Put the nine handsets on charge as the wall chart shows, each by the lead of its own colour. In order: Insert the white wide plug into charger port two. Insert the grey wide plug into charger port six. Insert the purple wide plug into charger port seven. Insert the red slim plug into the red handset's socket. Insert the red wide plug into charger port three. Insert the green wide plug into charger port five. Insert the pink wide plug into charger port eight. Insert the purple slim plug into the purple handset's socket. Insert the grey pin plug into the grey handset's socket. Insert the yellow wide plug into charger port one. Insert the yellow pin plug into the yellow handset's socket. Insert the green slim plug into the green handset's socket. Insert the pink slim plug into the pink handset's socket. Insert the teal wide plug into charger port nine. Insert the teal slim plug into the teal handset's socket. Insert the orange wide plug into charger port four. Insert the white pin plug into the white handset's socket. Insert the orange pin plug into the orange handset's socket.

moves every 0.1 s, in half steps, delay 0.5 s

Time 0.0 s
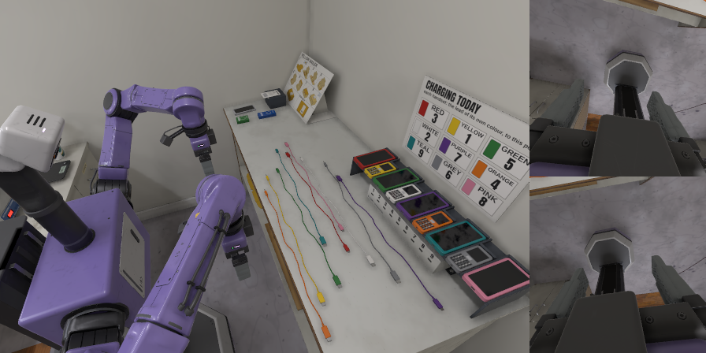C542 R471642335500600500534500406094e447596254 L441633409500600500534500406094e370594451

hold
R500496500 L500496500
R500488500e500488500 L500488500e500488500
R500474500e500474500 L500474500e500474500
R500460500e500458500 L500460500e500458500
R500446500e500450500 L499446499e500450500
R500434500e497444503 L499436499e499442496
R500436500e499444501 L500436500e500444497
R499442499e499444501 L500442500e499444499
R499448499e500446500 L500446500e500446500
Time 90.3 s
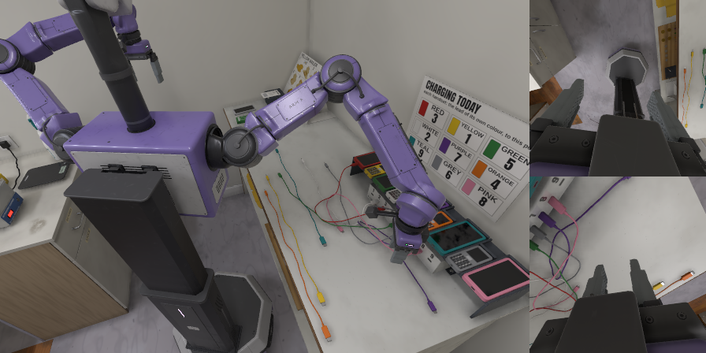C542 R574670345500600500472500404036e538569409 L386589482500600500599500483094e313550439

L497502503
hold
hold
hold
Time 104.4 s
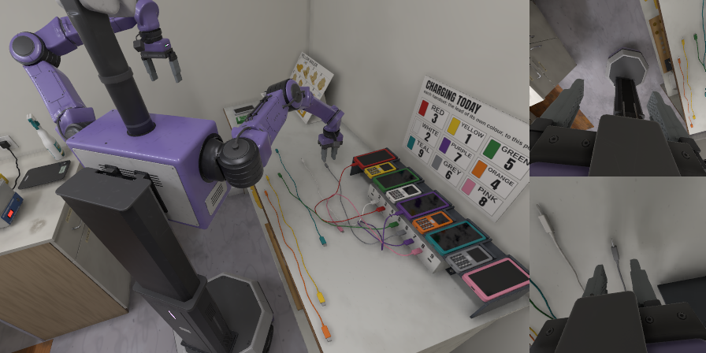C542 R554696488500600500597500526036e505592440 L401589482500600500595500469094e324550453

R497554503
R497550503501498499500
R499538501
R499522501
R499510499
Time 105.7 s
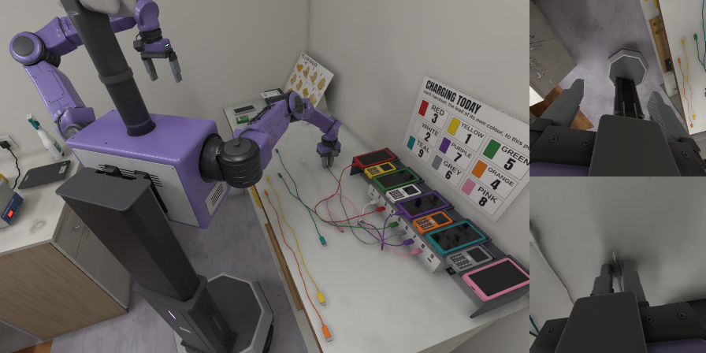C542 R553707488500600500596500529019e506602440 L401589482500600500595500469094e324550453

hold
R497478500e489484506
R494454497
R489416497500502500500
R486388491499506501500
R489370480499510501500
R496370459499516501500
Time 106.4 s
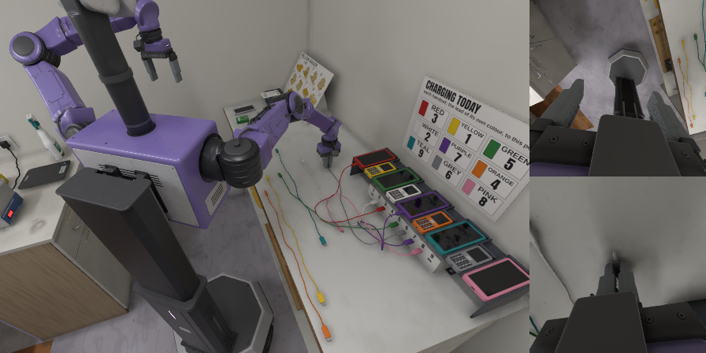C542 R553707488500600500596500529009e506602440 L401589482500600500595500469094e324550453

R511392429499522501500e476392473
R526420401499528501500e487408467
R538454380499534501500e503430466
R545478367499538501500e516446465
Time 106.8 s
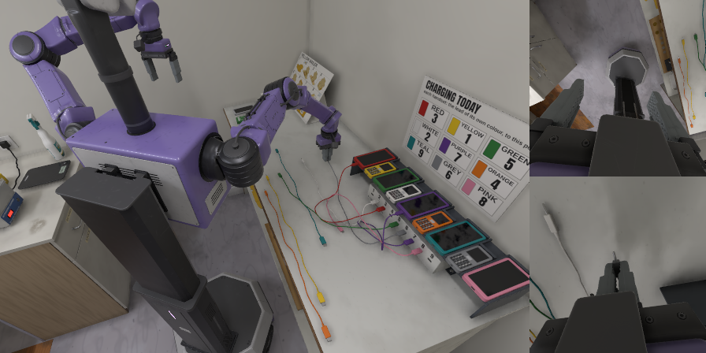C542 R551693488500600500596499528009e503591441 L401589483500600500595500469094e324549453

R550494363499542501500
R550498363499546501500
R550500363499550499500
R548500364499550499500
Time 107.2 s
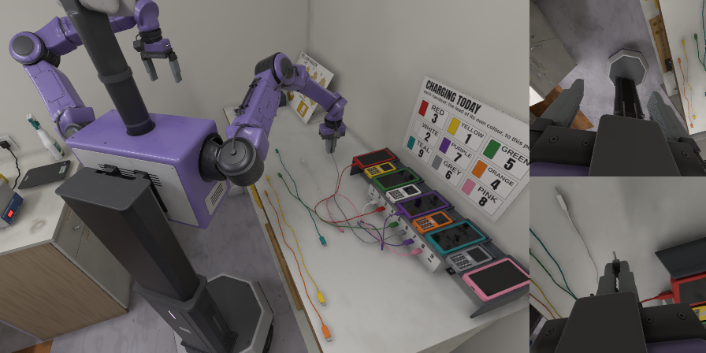C542 R553676476500600501599500515009e499573437 L401589482500600500595500469094e324550453

R548500364499550499500e540482466
R548500364499548501500e544488465
R550500363499550501500e545492463
R550500363500550500500e550496459
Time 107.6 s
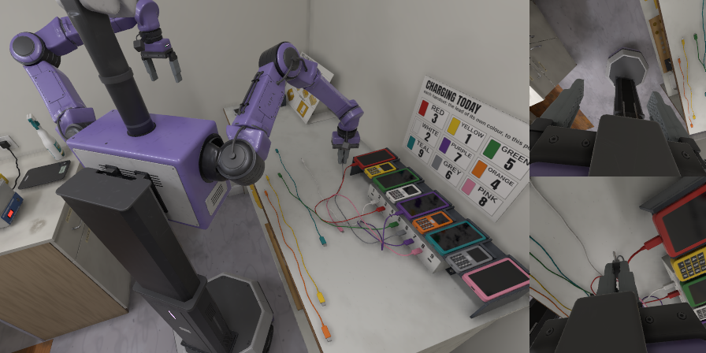C542 R561674454500600501600500490009e502564431 L401589482500600500595500469094e324550453

R550500366499550499500
R550500366499548499500
R550500366499548499500
R548500364500548500500
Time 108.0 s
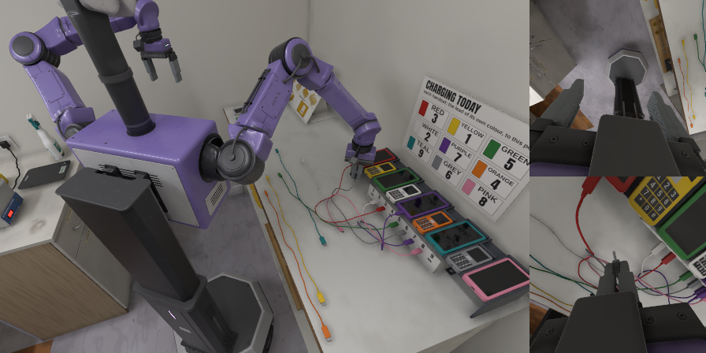C542 R569674431500600500593500462009e509561425 L401589482500600500595500469094e324550453

R548500364500550500500e555516448
R550500363500548500500e554522449
R551500364499546499500e552526445
R550500366499542499500e552528439
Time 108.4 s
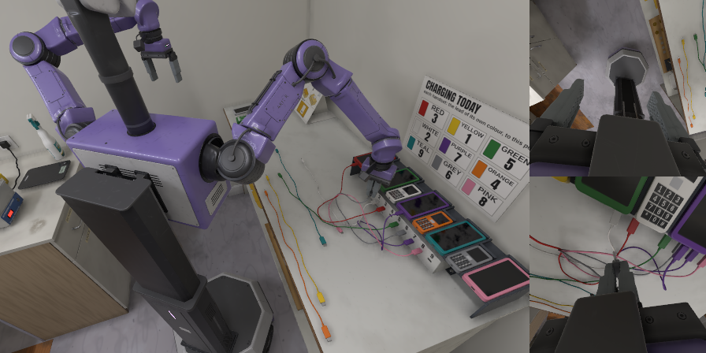C542 R578674408500600500578500437009e518560417 L401589482500600500595500469094e324550453

R550500366499538499500e551530432
R548500364500532500500e551536429
R550500366500526500500
R551504370499520499500
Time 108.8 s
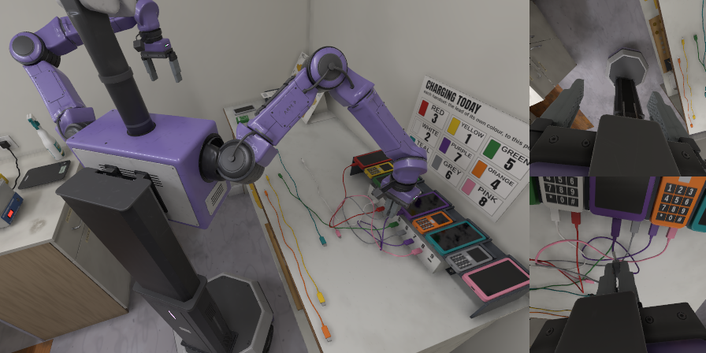C542 R586674385500600501557501418009e527562408 L401589482500600500595500469094e324550453

R551520390499514499500
R550538414
R541544451499504499500
R530540476
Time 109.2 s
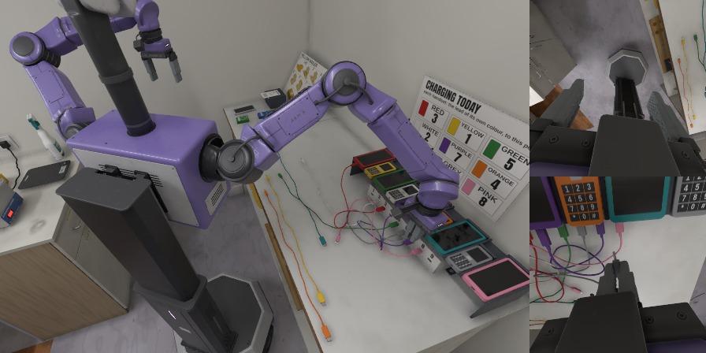C542 R594674363500600501538501408009e536567397 L401589482500600500595500469094e324550453

R518526496
hold
hold
hold
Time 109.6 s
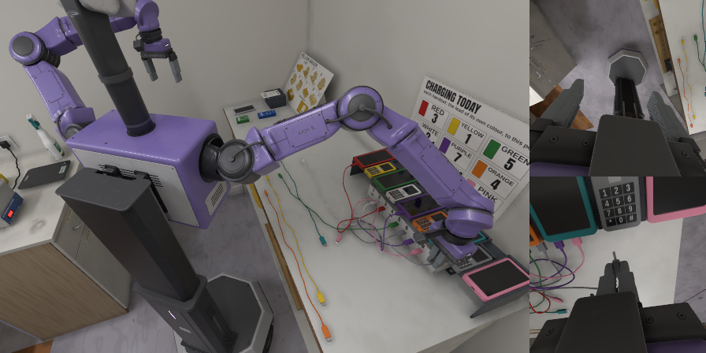C542 R602678345499600500531501405009e543576384 L401589482500600500595500469094e324550453

hold
R500500500
R501500501
R507500504
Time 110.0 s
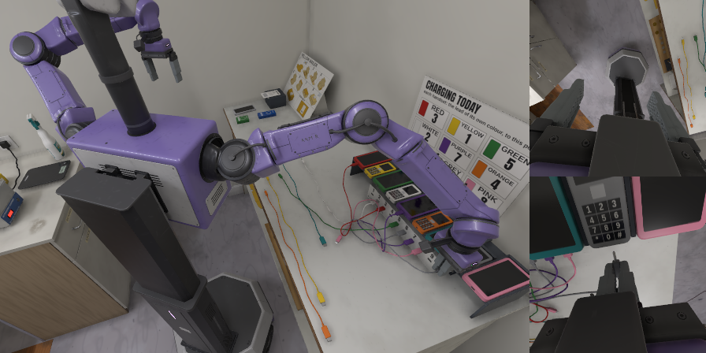C542 R606683343500600500530500405009e545582380 L401589482500600500595500469094e324550453

R511500506
R514500506
R517500506
R520500506
R518500504
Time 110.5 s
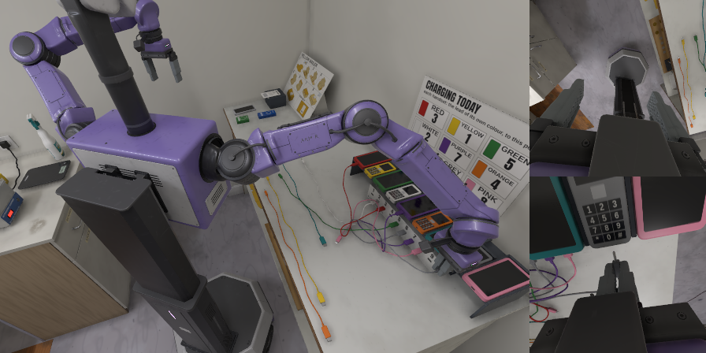C542 R606683343500600500530500405009e545582380 L401589482500600500595500469094e324550453

hold
hold
hold
hold
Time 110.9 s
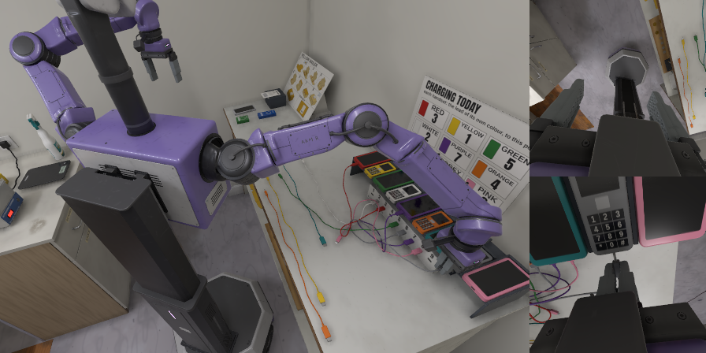C542 R608683344500600500530500405009e546583379 L401589482500600500595500469094e324550453

hold
R507500501
R513500504
R518500507
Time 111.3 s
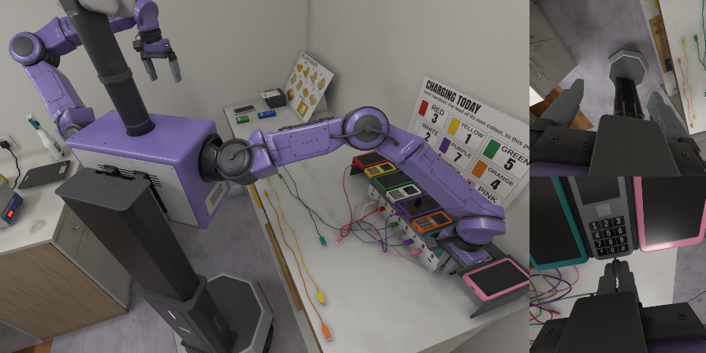C542 R610683345500600500530500405009e546585378 L401589482500600500595500469094e324550453

R524500507
R524500507
R521500507
R508502503
R501500501
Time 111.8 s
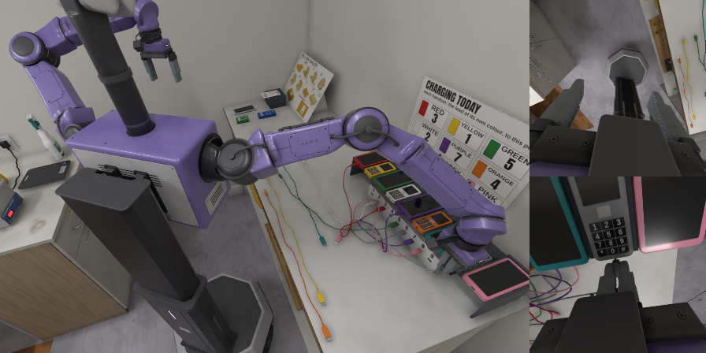C542 R610683345499600500530500405009e546585378 L401589482500600500595500469094e324550453

R500500500
hold
hold
hold
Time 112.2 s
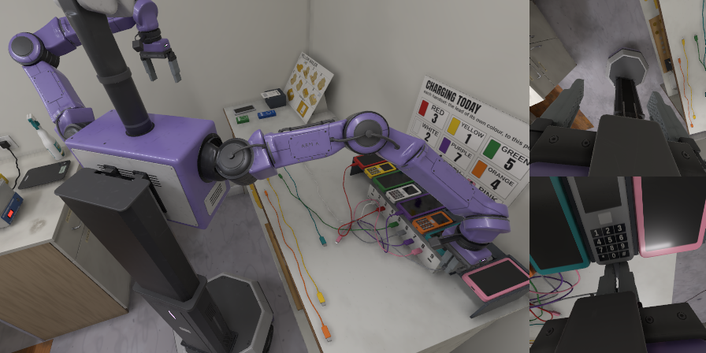C542 R611683345499600500530500405009e547587377 L401589482500600500595500469094e324550453

R500500500500500500510
R500500500500500500509
hold
R500500500
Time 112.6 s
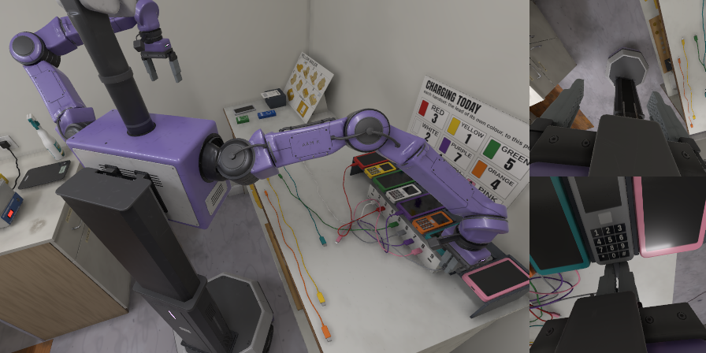C542 R611683345500600500530500405009e546585378 L401589482500600500595500469094e324550453

hold
hold
hold
R492484497
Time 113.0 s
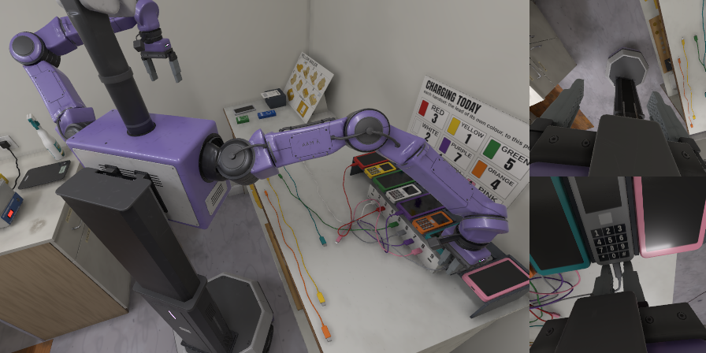C542 R611683345500600500530500405018e546585378 L401589482500600500595500469094e324550453

R480466494
R458456489500502500500
R436458484500508500518
R419472481500520500500
R411484484500534500500e477452537
R410498489500542500500
R410504491501546501500
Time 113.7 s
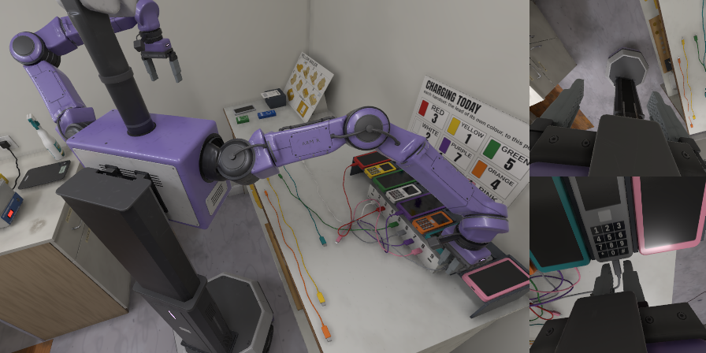C542 R610681345500600500530500405018e546583378 L401589482500600500595500469094e324550453

R408506493501548501500
R407506494501548501500
R405506493499548501500
R407506494499548501500
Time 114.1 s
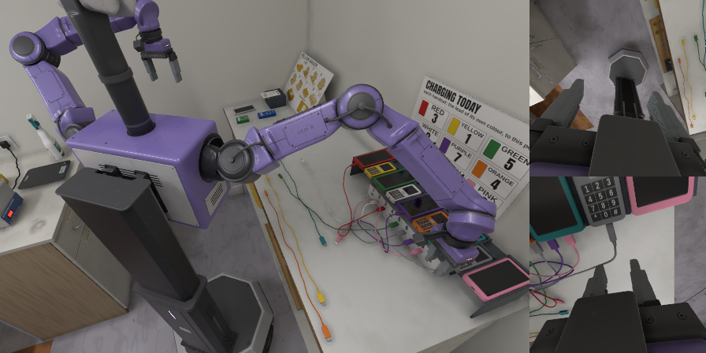C542 R599675342501600500521500402036e542573384 L401589482500600500595500469094e324550453

R408508496499546501500e483480517
R409508494501546501500e486482511
R409508494501546501500
R408508493501548501500
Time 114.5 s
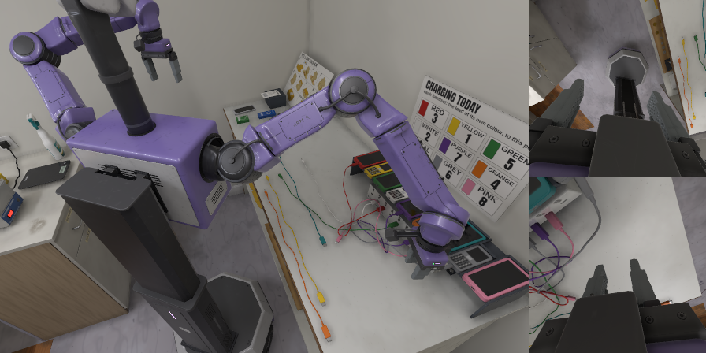C542 R583676341501600500494500400036e539567388 L401589482500600500595500469094e324550453

R407508494500548500500
R408508493500548500500
R408508496500546500500
R409510494500546503500
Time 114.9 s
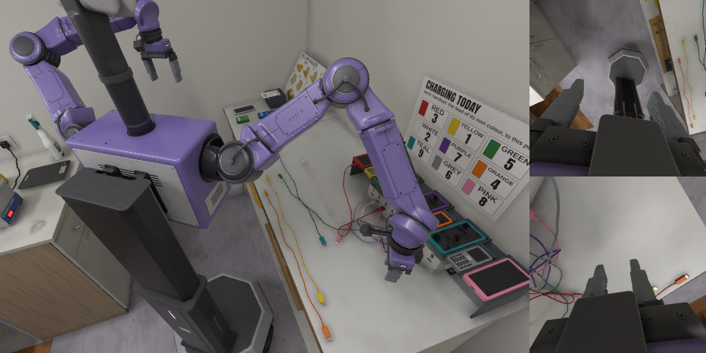C542 R568677340501600500467500406036e536563391 L401589482500600500595500469094e324550453

R409514494500548503500e499494484
R411522493500548500500e506500475
R415532494500548500500
R422542496500546500500
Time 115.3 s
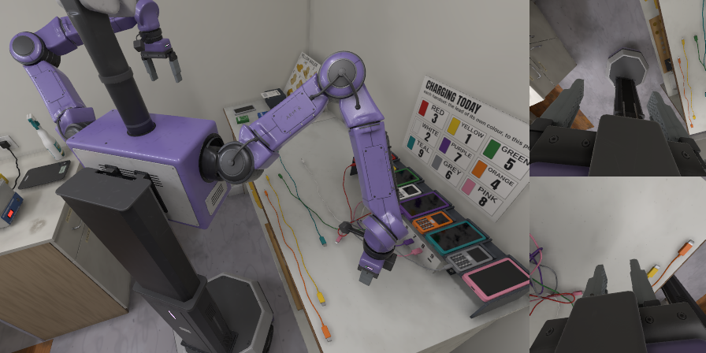C542 R552679339501600500442500418036e533560390 L401589482500600500595500469094e324550453

R435556497500546500500
R451566496499546501500
R469562497499540501500
R484548499500532500500
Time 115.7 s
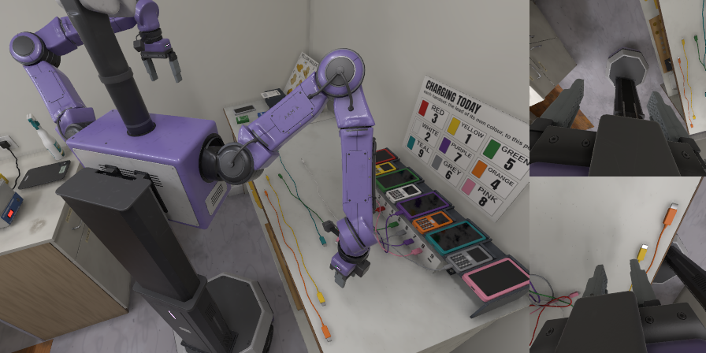C542 R537681338500600500422500437036e533558387 L401589482500600500595500469094e324550453

R494528500500520500500
hold
hold
hold
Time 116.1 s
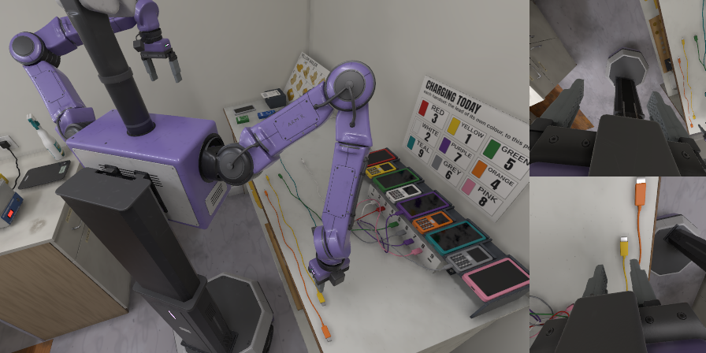C542 R526689338500600500408500461036e537562378 L401589482500600500595500469094e324550453

R500500500
hold
R499508499500498500489
R500520497500494500500
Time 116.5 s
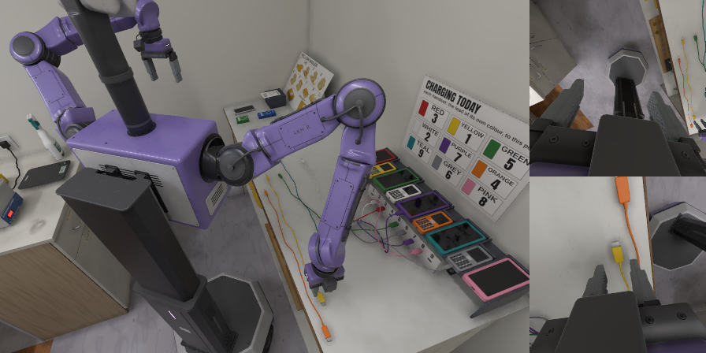C542 R524696337500600500403500475036e540566373 L401589482500600500595500469094e324550453

R499536496
R500550494500494500500
R499554496
R500546497
R500530500
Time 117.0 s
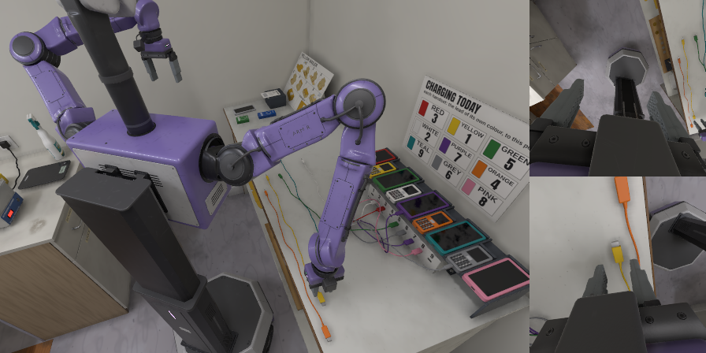C542 R524696337500600500403500474030e540567373 L401589482500600500595500469094e324550453

hold
hold
R500500500
hold
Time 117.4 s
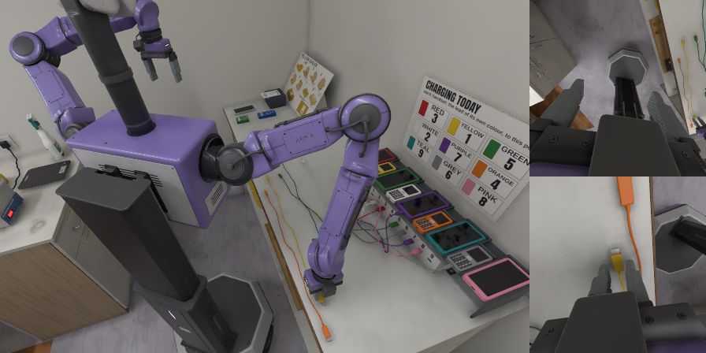C542 R524703337500600500404500471025e543573369 L401589482500600500595500469094e324550453

R501500499500500500475
hold
hold
hold
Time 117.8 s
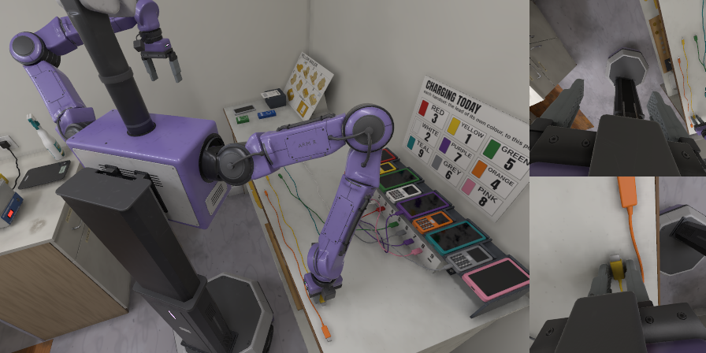C542 R524707337500600500404500471025e544577368 L401589482500600500595500469094e324550453

hold
hold
R500478500
R500454500
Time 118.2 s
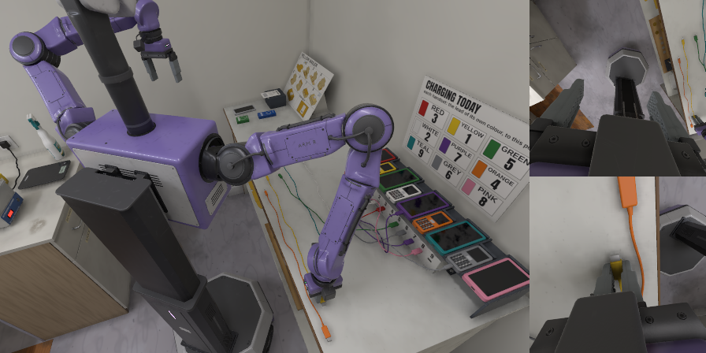C542 R524707337500600500404500471015e544577368 L401589482500600500595500469094e324550453

R503426497500494500500
R507408496500486500500
R514396497500476500500
R524390504500466500500
R540396528501458501500
R554406557501452501500
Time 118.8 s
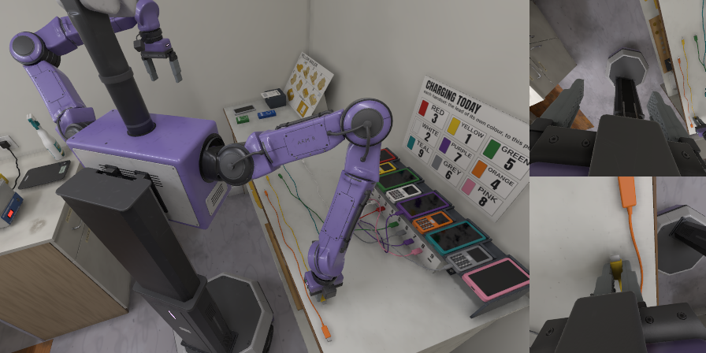C542 R524703337500600500404500471015e543574369 L401589482500600500595500469094e324550453

R562434588500450503500
R562460610500450500500
R559484625500450500500e439480586
R555494632500450500500e443490579
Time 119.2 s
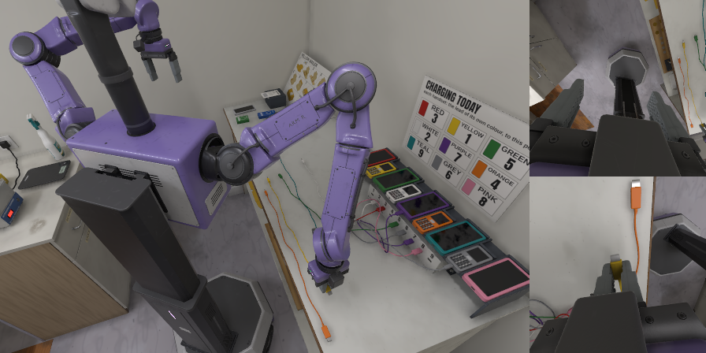C542 R527686337501600500409501458015e537561379 L401589482500600500595500469094e324550453

R554498636501450501500e446498576
R552500637501450501500e449504568
R556500636503450500500e455510562
R559500633501450499500e460516557
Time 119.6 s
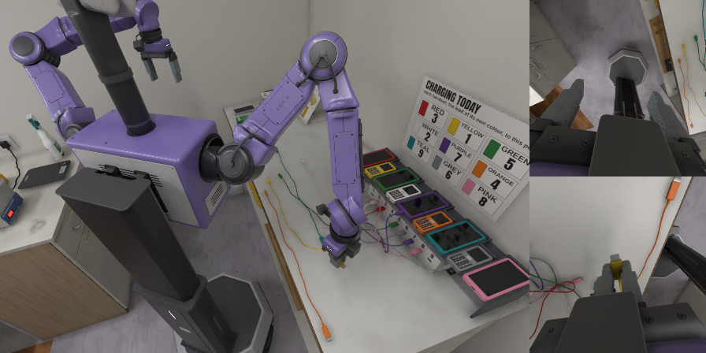C542 R537675351500600499425500434015e525552396 L401589483500600500595500469094e324550453

R565500630501450499500e470522552
R568500630501450499500e477526545
R569500629501450501500e486530542
R571500627501450501500e493534535
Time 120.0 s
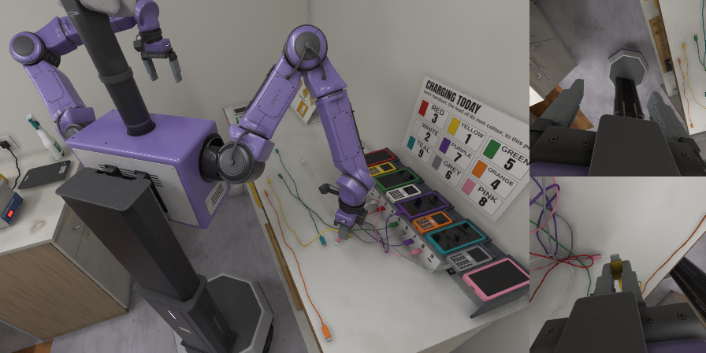C542 R546674373500600499447499415015e516551409 L401589482500600500595500469094e324550453

R571500627501450501500e499538533
R571504625501450499500e507542530
R568518616501450499500e520550525
R562536602501452499500e531558520
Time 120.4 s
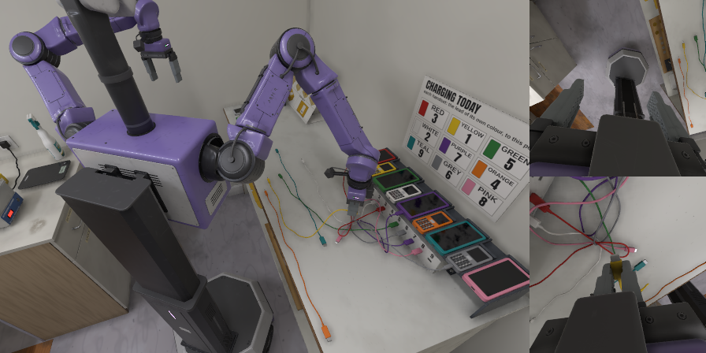C542 R557674395500600499473499404015e510554419 L401589482500600500595500469094e324550453

R549562572501458499500e541566513
R538580547501464499500e544570507
R527592521501476499500e544572504
R518592510501486499500e538568501
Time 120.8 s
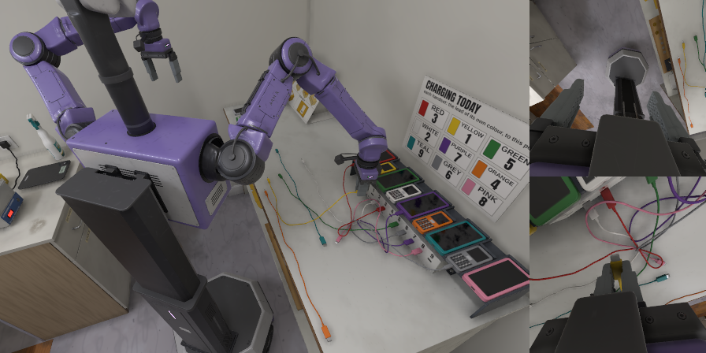C542 R569675416500600499502499400015e509561425 L401589482500600500595500469094e324550453

R514576503e531558500
R510556501501498499500e520544500
R507532499
hold
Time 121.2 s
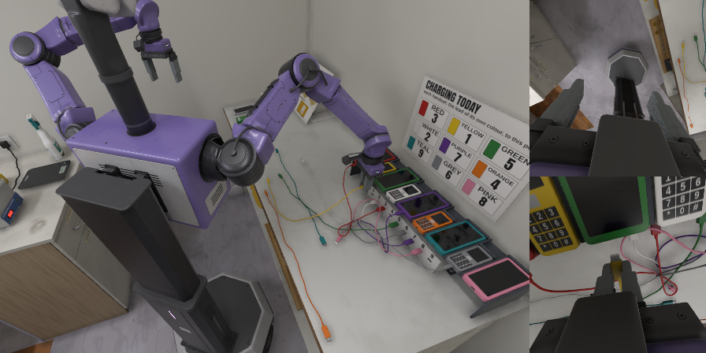C542 R577685428500600499526499404015e515572428 L401589483500600500595500469094e324550453

hold
hold
R499500499
R500500500
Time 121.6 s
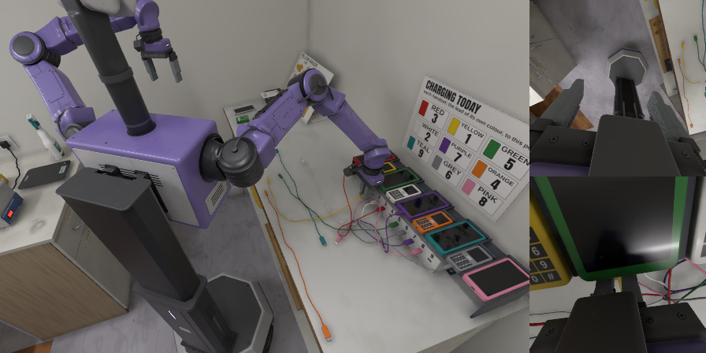C542 R580697429500600500531500405015e520582428 L401589482500600500595500469094e324550453

R506500503
R510500504
R514500506
R516500504
R517500506
R520500506
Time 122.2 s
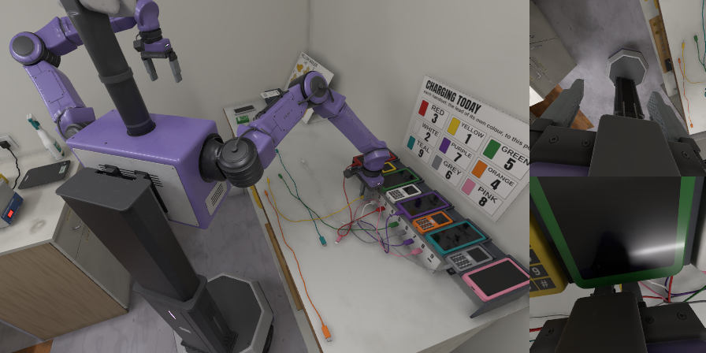C542 R580699429500600500530500405015e521584428 L401589482500600500595500469094e324550453

R524500507
R525502509
R524502507
R516502504
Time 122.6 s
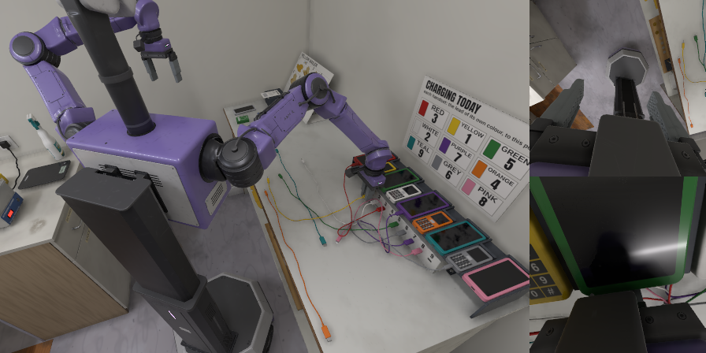C542 R581698430500600500530500405015e522585428 L401589482500600500595500469094e324550453

R504502501
R499502499
hold
hold
